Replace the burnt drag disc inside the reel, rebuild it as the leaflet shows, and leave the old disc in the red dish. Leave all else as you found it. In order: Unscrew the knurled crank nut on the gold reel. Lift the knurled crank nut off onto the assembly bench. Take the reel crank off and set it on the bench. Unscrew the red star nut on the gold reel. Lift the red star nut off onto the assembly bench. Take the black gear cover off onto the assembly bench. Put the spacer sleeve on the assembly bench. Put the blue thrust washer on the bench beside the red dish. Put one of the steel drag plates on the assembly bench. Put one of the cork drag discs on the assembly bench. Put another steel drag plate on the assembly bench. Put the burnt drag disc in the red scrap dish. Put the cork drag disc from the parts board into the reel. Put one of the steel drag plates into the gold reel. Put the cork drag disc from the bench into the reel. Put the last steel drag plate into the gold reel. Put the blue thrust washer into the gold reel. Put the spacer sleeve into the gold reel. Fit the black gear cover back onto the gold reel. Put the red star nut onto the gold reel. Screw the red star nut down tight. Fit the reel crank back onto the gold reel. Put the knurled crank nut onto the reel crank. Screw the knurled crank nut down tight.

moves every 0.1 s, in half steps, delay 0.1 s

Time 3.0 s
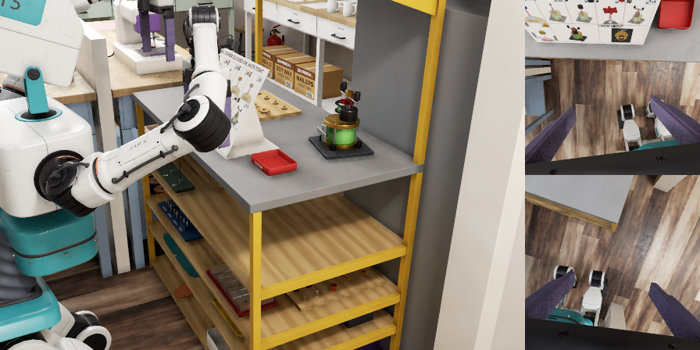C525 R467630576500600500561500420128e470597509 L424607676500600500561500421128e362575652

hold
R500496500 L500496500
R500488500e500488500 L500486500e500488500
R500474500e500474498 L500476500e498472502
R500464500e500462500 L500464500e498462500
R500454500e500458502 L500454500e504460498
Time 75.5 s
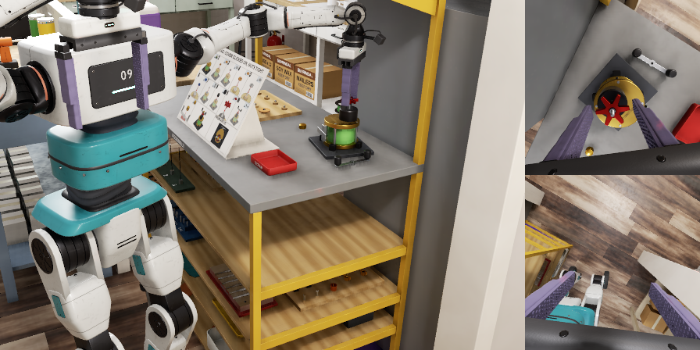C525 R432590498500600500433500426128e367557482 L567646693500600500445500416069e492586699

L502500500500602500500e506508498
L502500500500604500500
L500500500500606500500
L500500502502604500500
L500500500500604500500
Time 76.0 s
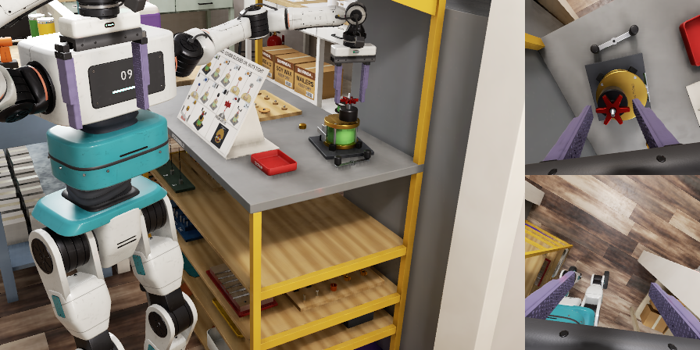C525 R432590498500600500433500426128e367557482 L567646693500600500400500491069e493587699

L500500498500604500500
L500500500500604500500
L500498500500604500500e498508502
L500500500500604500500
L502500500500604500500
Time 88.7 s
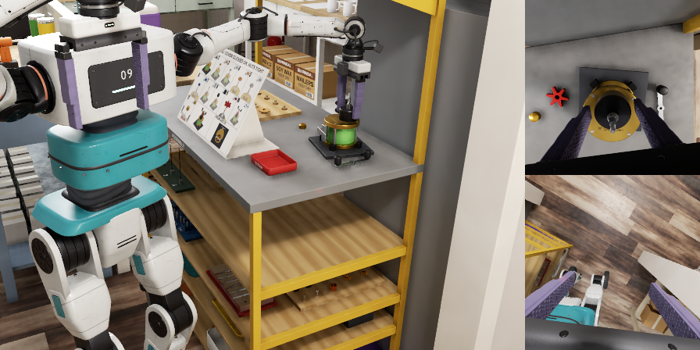C525 R432590498500600500433500426128e367557482 L567657693500600500546500411074e492589700

hold
hold
L500498500500500500460
L500498500500500500460
L500500500500500500460
L500500500500500500460
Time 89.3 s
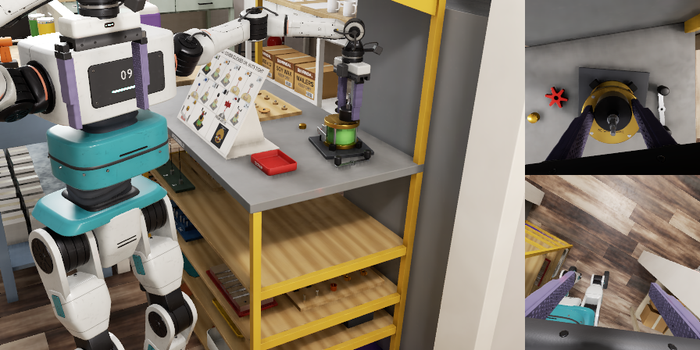C525 R432590498500600500433500426128e367557482 L567658693500600500546500411057e492589700

L498500500500500500490
L500500500500500500490
L500496500500500500490
L500478500
L498452500
L498424500
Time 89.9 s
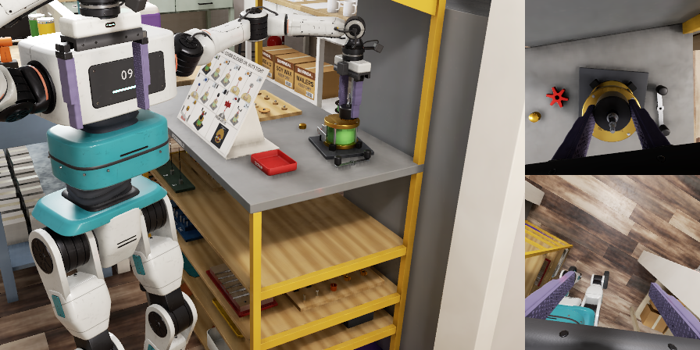C525 R432590498500600500433500426128e367557482 L567653693500600500546500411056e492588700

L500412500
L500426500
L500448500
L500464500
L494476504500498500500e506506498
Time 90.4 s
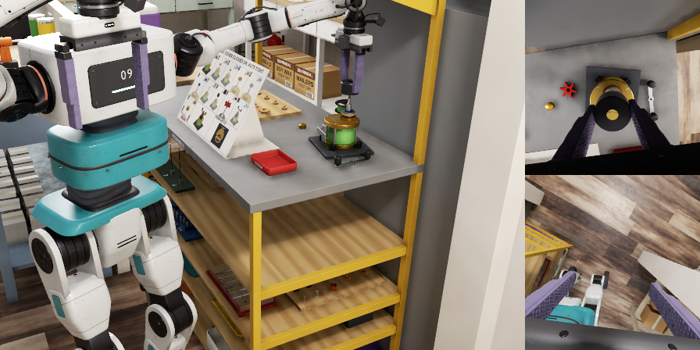C525 R432590498500600500433500426128e367557482 L567635693500600499546500411056e495590698

L466488526502492500500e464484526
L431498549502482500500e421462551
L413508559498474500500e399462555
L413520559498468500500e403472545
L423544553498466502500e416486533
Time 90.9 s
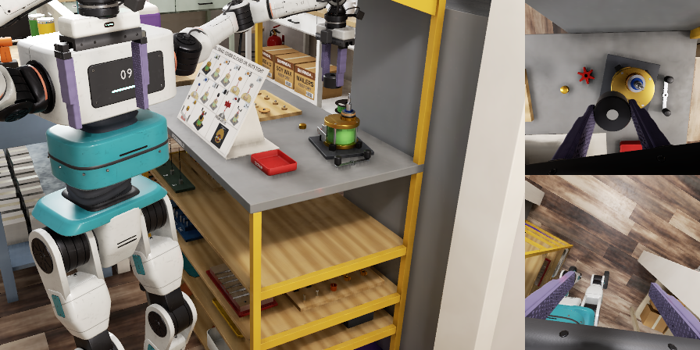C525 R431590498500600500433500426128e367557482 L549636706501600501562500421056e475583709

L435566545498466502500e426500525
L444580539500466500500
L448588535500466500500
L450588533500466500500
L454584531500466500500
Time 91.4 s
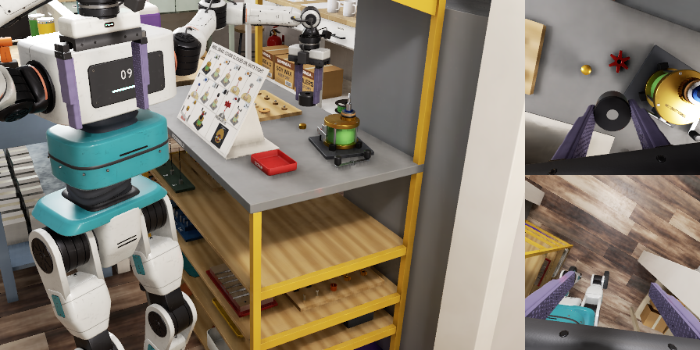C525 R432590498500600500433500426128e367557482 L533658717500600500584500446056e458583714

L464566526500472500500
L476544518500478500500
L488522510500488500500
hold
L500500500
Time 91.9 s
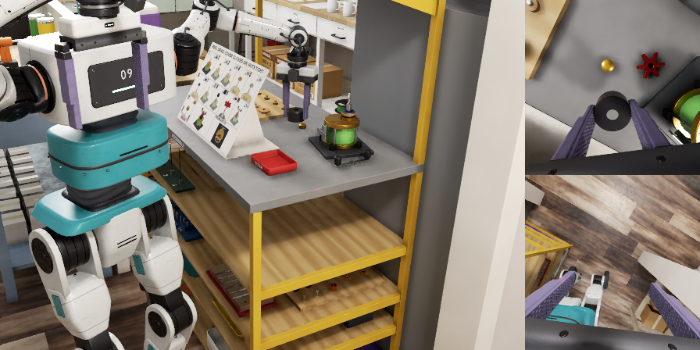C525 R432590498500600500433500426128e367557482 L527669721501600500592499461056e454585715

Le500510502
hold
hold
L500520500
L500542500
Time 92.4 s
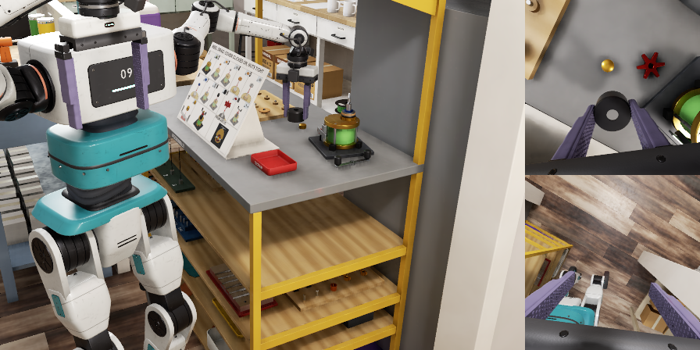C525 R432590498500600500433500426128e367557481 L528670721500600500592500461056e454586715

L502552502
L500552502
L500538500500500500500
L502522500500500500518
L500510500
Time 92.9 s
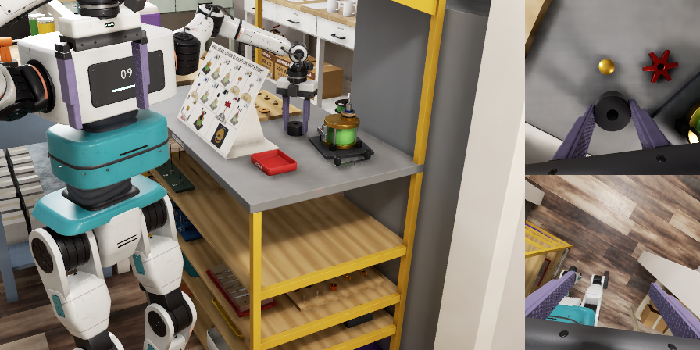C525 R432590498500600500433500426128e367557481 L528682721500600500592500461056e457589715

hold
hold
hold
hold
L500496500
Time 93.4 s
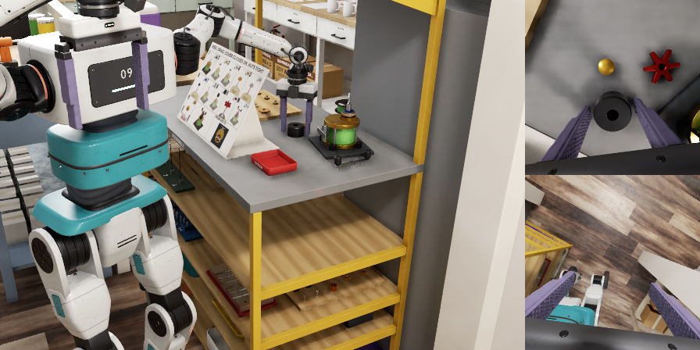C525 R432590498500600500433500426128e367557481 L528683721500600500592500461074e457589715

L500478500
L500454500
L500428500e486484500
L504410496500502500460e488484500
L522406484500508500460
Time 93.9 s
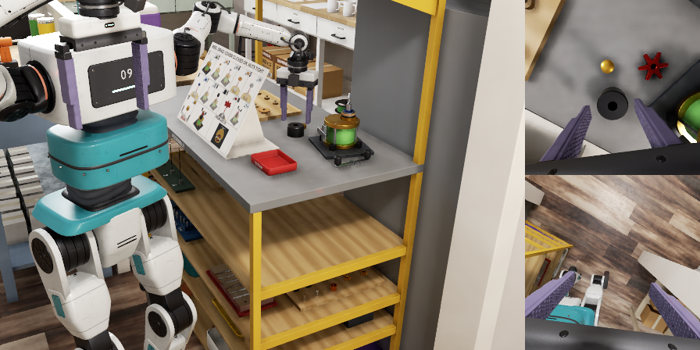C525 R432590498500600500433500426128e367557482 L528670721500600500592500461074e455586715

L540412470500518502460
L546414467500526502500
L546410469500532500500
L548412467500534500475e550496487
L554422461500536500500
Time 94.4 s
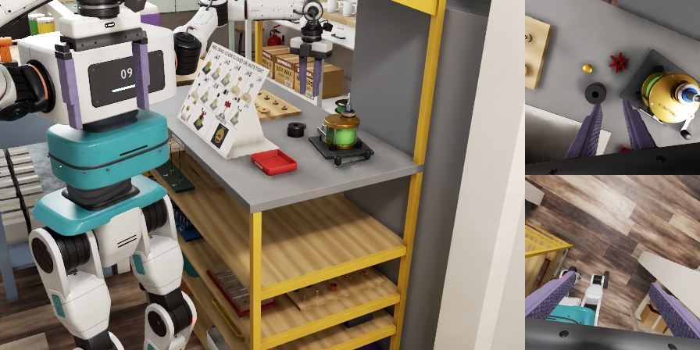C525 R432590498500600500433500426128e367557481 L539645714500600500581500442034e462581713

L569448453500536500500
L579474445500534500500
L585494439500534500500
L583504441500534500500
L567508453500530500500
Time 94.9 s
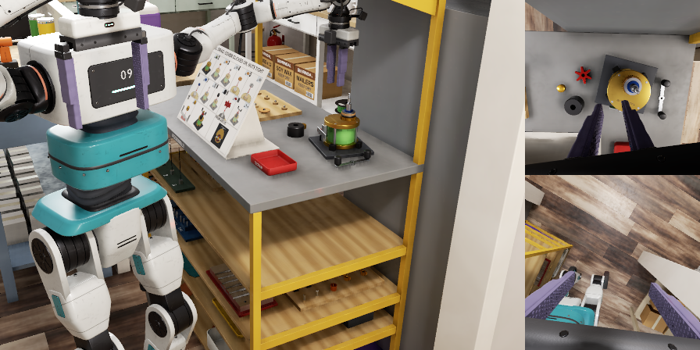C525 R432590498500600500433500426128e367557482 L561635698500600500555500416033e488586702

L544506468500522500500
L522502484500512498500
L508500496
hold
hold
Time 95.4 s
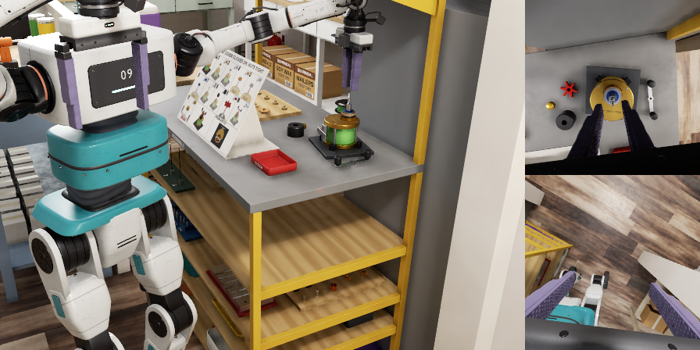C525 R432590498500600500433500426128e367557482 L567636693500600500546500411033e495590698

L500516500
L500532500
L500546500
L500554500
L500550500
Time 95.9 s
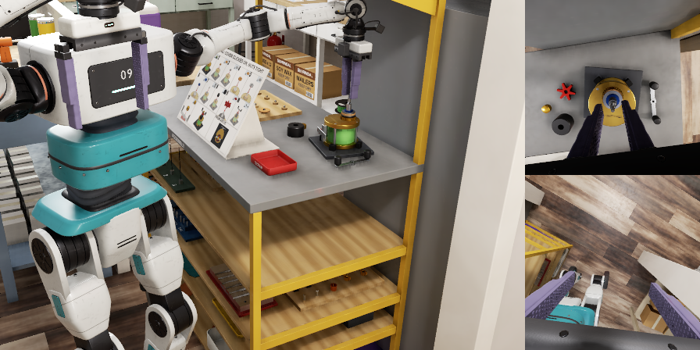C525 R432590498500600500433500426128e367557482 L567644693500600500546500411033e493589699

L500538500500500500500
L500526500
L500516500
L500508500
hold
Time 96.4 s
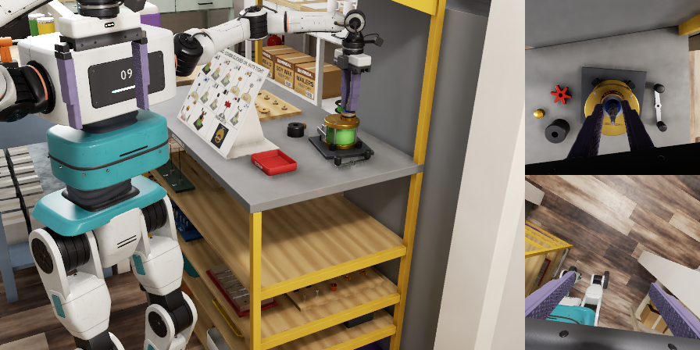C525 R432590498500600500433500426128e367557482 L567652693500600500546500411033e492588700

hold
L500500500500500500468
hold
hold
hold
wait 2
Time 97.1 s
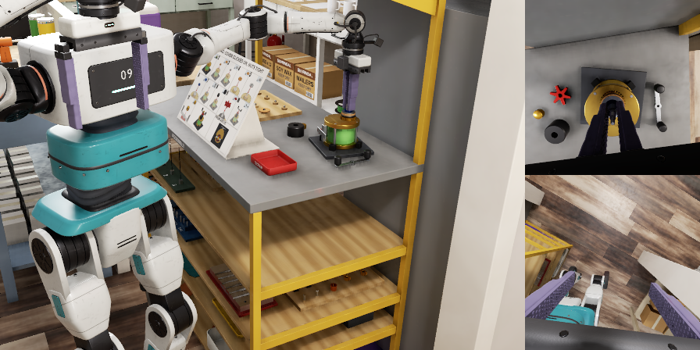C525 R432590498500600500433500426128e367557482 L567652693500600500546500411015e492588700

L500496500
L500476500
L500454500
L500438500
L500432498
L500444500
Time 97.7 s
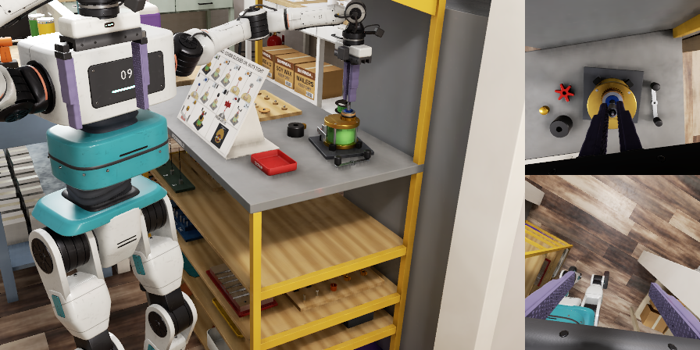C525 R432590498500600500433500426128e367557482 L567641693500600500546500411015e494589699

L496462496
L478480474e488498510
L459492450
L441500433
L433512427
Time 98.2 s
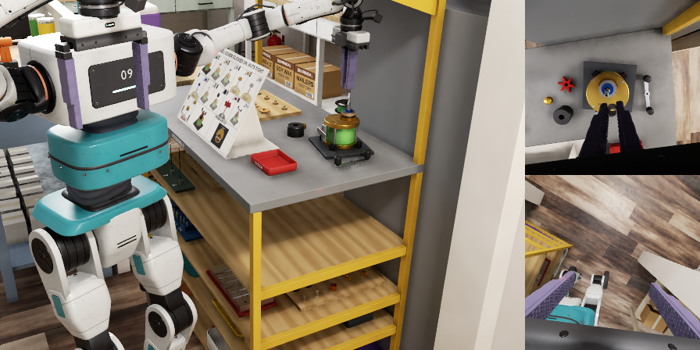C525 R432590498500600500433500426128e367557482 L561633686501600501546500411015e489586702

L439540433498500502500
L451568443
L462588458
L470598468
L474600472e494504504
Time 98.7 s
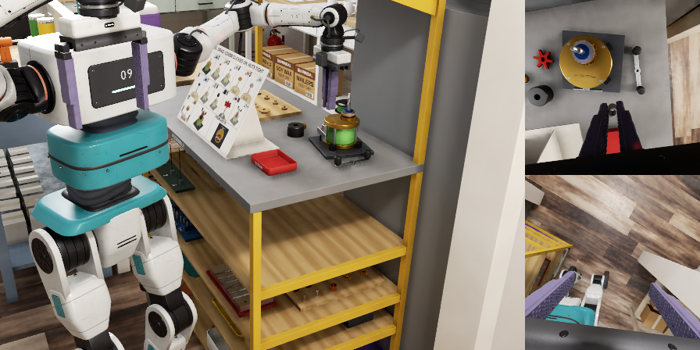C525 R432590498500600500433500426128e367557482 L548647671500600501546501411015e481583706

L478594476e500508502
L484572480
L488550488
L492526494
hold
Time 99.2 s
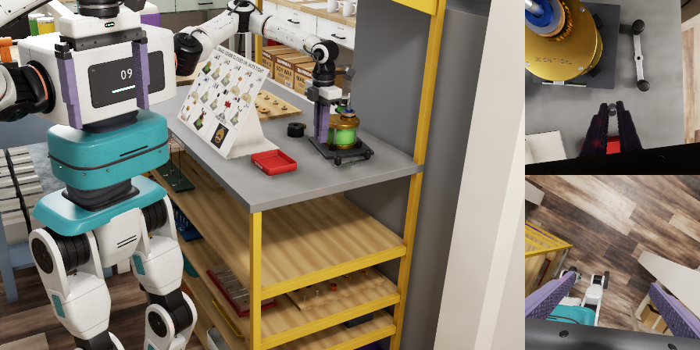C525 R432590498500600500433500426128e367557482 L542669665500600500546500411015e482584706

L500500500
hold
L500502500
L500520500
L500542500
L502552500
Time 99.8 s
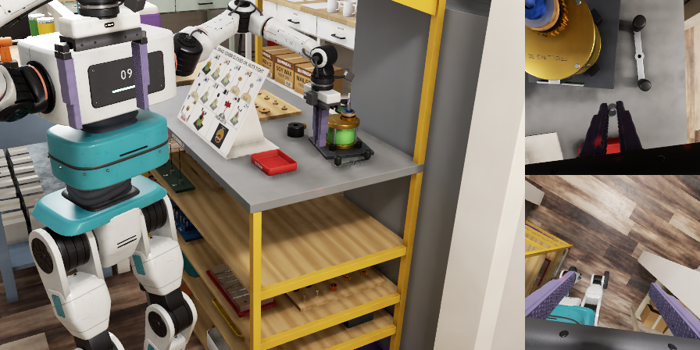C525 R432590498500600500433500426128e367557482 L542672665500600500546500411015e482584705

L500550500
L500538500
L500522502500500498517
L500510500
L500502500500500500500
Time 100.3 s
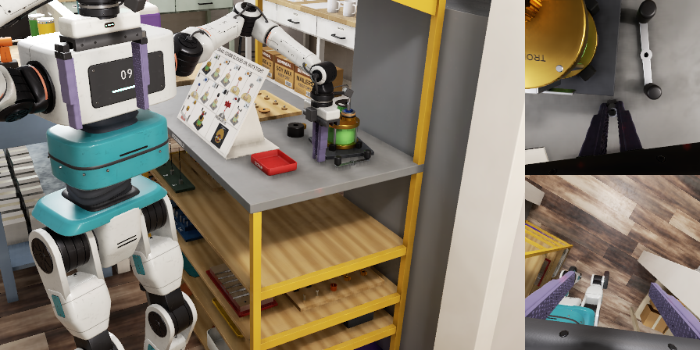C525 R432590498500600500433500426128e367557482 L542684665500600500546500411015e486585704

hold
hold
hold
L500496498
L500480498
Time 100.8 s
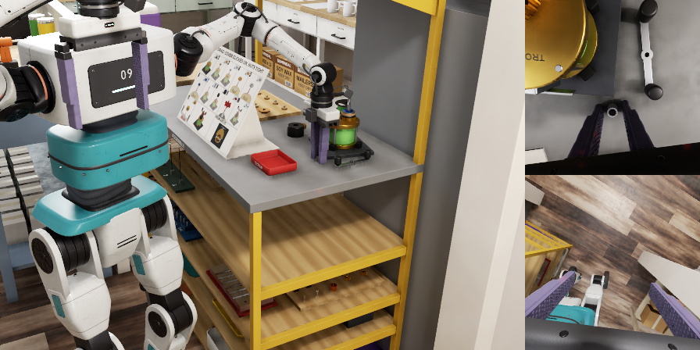C525 R432590498500600500433500426128e367557482 L542684665500600500546500411032e486585704

L500458500
L500432502
L502412502500500500512e478496512
L508404510
L516404518
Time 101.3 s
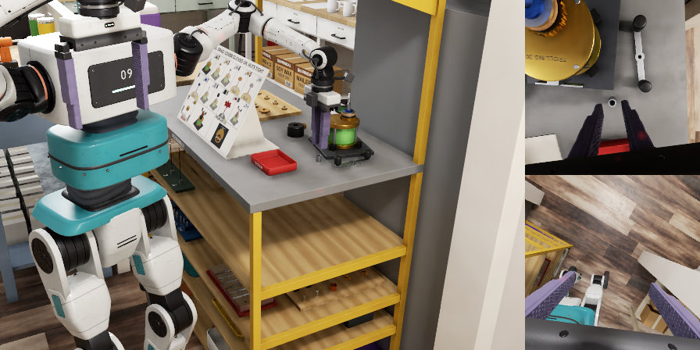C525 R432590498500600500433500426128e367557482 L542669665501600500546500411032e482584706

L518406522
L520406522
L522408524
L530416532
L543444550
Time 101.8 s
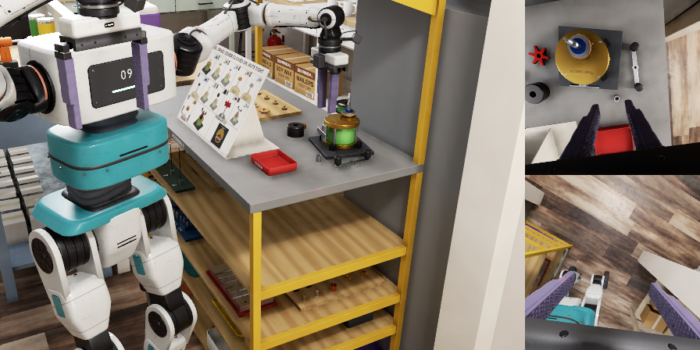C525 R432590498500600500433500426128e367557482 L547643671501600500546500411044e481583706

L559474565
L565496573
L563506571
L551508557
L536508538
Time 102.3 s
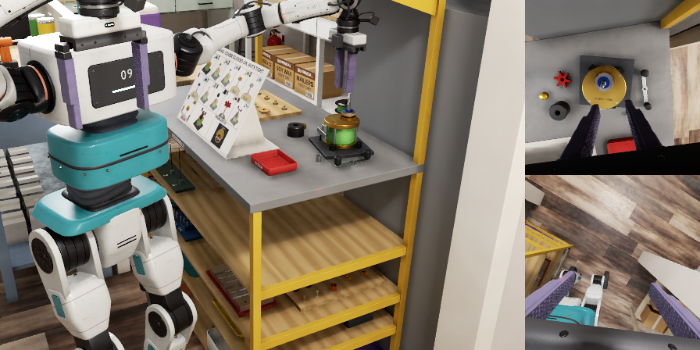C525 R432590498500600500433500426128e367557482 L562635688500600499546499411044e491587700

L518504522
hold
hold
hold
L502518500
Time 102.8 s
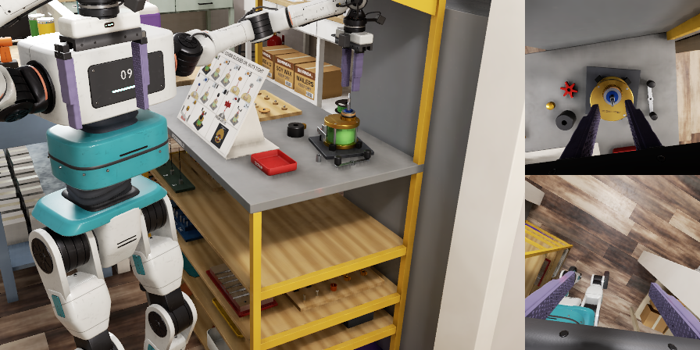C525 R432590498500600500433500426128e367557482 L567635693500600500546500411044e495590698

L500536500
L500552500
L500560500
L500554500
L500540500
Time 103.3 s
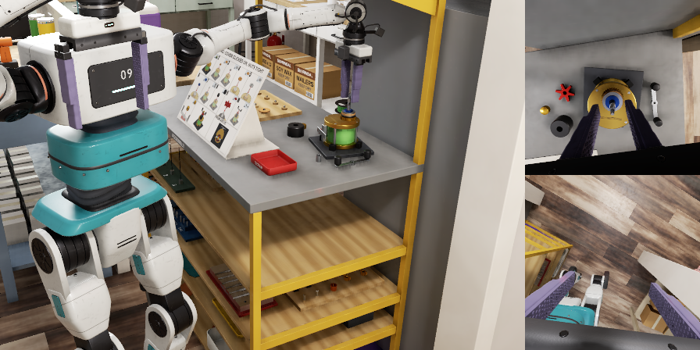C525 R432590498500600500433500426128e367557482 L567646693500600500546500411044e493588699

L500526500
L500518500
L500510500
hold
hold
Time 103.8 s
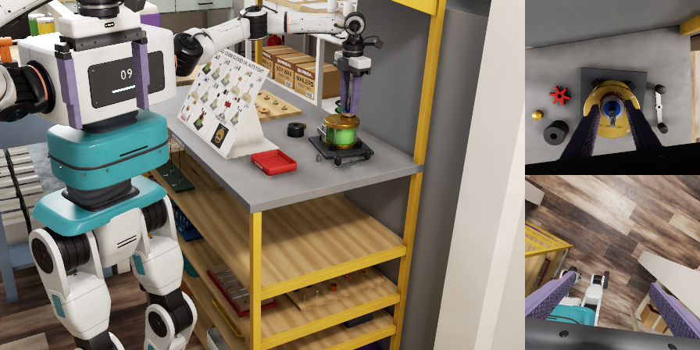C525 R432590498500600500433500426128e367557482 L567654693500600500546500411044e492588700

L500500500500500500460
L500500500500500500460
L500500500500500500460
L500500500500500500460
L500500500500500500474
hold
L500488500
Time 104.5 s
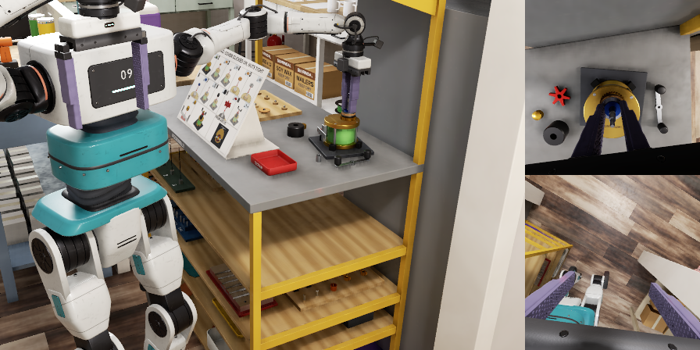C525 R432590498500600500433500426128e367557482 L567654693500600500546500411026e492588700

L500468500e506506498
L500446500e508508496
L500428498e514512492
L500430500e518512488
L500450500
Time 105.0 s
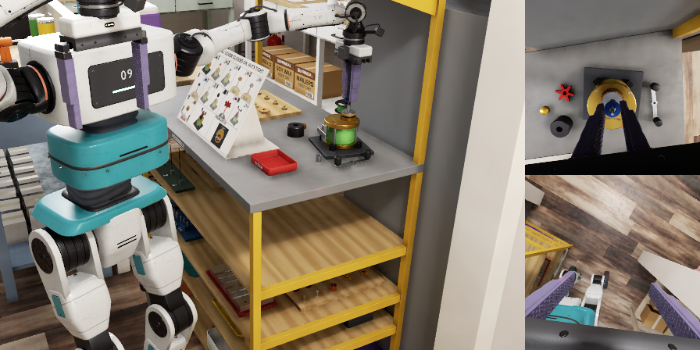C525 R432590498500600500433500426128e367557482 L567640693501600500546500411026e494590698

L500470500
L500482500
L482488484
L449494451
L425506433
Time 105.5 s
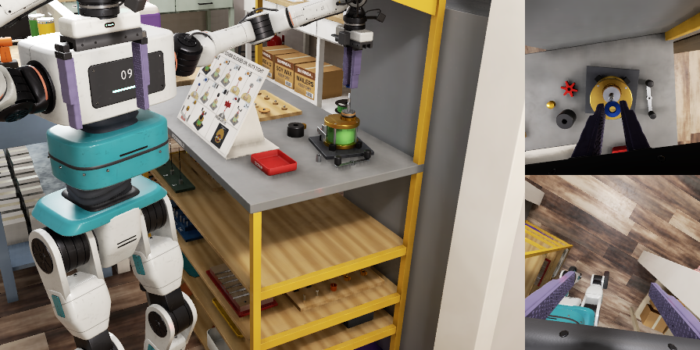C525 R432590498500600500433500426128e367557482 L564633690500600501546500411026e491587701

L419520429
L425540433
L435562441
L445578449
L450588455
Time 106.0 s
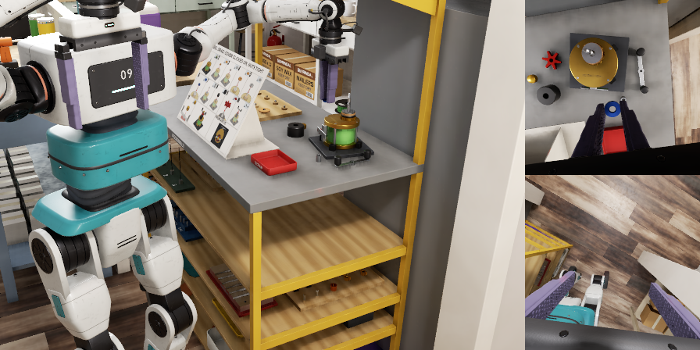C525 R432590498500600500433500426128e367557482 L546642674501600501546501411026e479582707

L454592457e488502506
L458592462e498506502
L464580466e502502500
L472558476e504500498
L482534486e504502498
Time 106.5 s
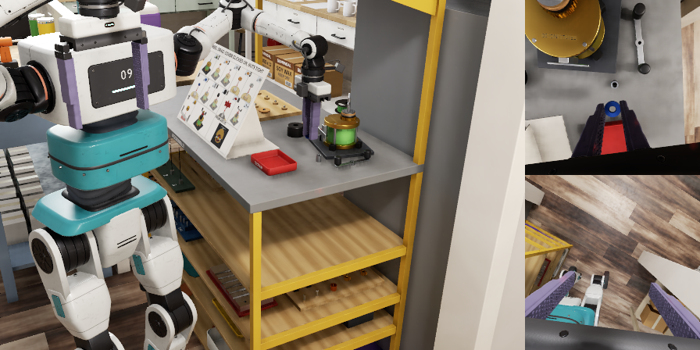C525 R432590498500600500433500426128e367557482 L534666663500600500546500411026e476581708

hold
hold
L500500500
hold
L500512500
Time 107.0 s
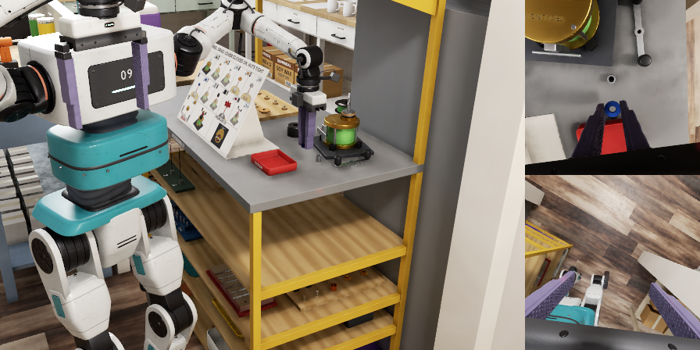C525 R432590498500600500433500426128e367557482 L532671661500600500546500411026e477582708

L502532500
L502546500
L500552500
L500546502
L500530500
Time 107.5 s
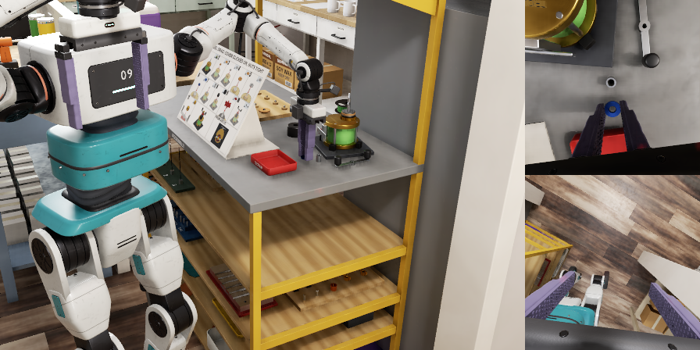C525 R432590498500600500433500426128e367557482 L532682661500600500546500411026e481583706

L500516500500500500518
hold
hold
hold
hold
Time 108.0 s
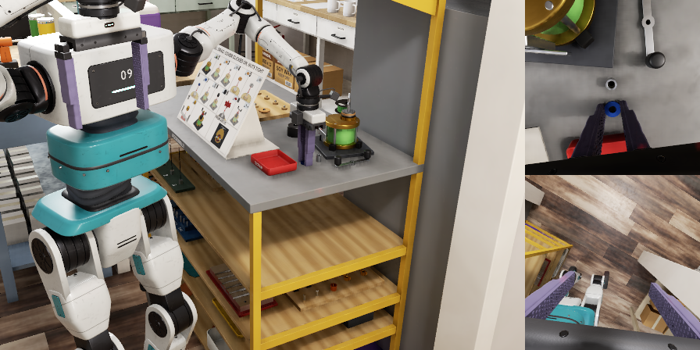C525 R432590498500600500433500426128e367557482 L532685661500600500546500411044e482583706

hold
L500488500
L500466500
L500440500
L500416500e474494512
